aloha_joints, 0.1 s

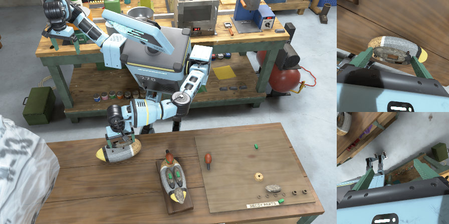R joints 36 130 29 98 -40 114 -153, 308 -392 445, 0 0 -100, 0 -100 0, 110. L joints 120 -1 -83 60 89 -98 95, 568 -38 129, -1 0 -100, 55 -84 -1, 105. Torso joints 399. Base. Camera 1264 416 1221, -65 -19 -74, -27 96 -1
[2.094, -0.024, -1.452, 1.044, 1.557, -1.702, 1.652, 0.95, 0.627, 2.268, 0.510, 1.708, -0.702, 1.993, -2.671, 1.00, 0.399, 0.000, 0.000, 0.000]

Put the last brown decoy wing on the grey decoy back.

[2.071, -0.119, -1.466, 0.900, 1.523, -1.671, 1.661, 0.93, 0.625, 2.267, 0.509, 1.712, -0.702, 1.990, -2.669, 1.00, 0.400, 0.000, 0.000, 0.000]
